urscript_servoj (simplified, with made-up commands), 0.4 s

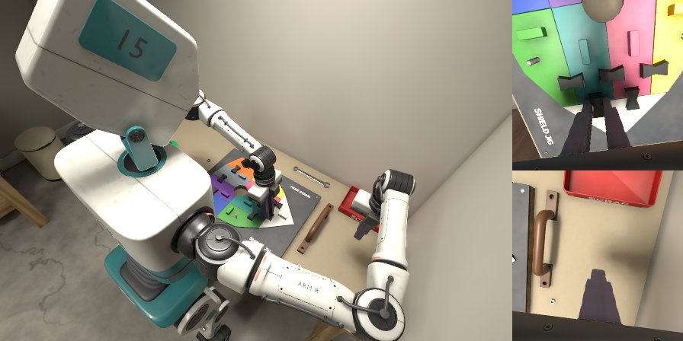R joints 83 76 -75 96 -91 99 15, 429 -460 137, 0 0 -100, 7 -100 0, 0. L joints 90 -9 -99 85 90 -71 7, 354 -169 51, 0 -17 -98, 100 5 0, 18. Torso joints 394. Base. Camera -92 -421 882, 52 38 -76, 63 -78 5
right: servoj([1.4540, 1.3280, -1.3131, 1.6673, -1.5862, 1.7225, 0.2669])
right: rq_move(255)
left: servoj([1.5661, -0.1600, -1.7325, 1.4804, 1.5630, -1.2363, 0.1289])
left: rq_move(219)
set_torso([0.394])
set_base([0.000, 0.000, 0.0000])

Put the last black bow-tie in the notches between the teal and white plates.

right: servoj([1.4542, 1.3274, -1.3131, 1.6664, -1.5863, 1.7228, 0.2667])
left: servoj([1.5564, -0.1618, -1.7406, 1.4802, 1.5537, -1.2295, 0.1320])
left: rq_move(255)
